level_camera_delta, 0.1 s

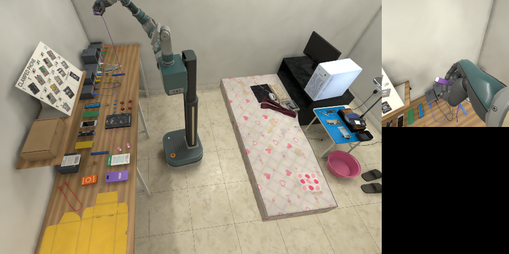R -669 680 1503, -46 71 -53, -80 -7 60, 4, tips 17 33 107, 18 60 108, 6 45 63, -11 44 55, -22 42 51. Base. Camera 1305, -1 80 60, 100 1 0

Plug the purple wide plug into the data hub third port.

R501499500500500500496t501509496i502491495m500500499r500500500l501500500 B494456501
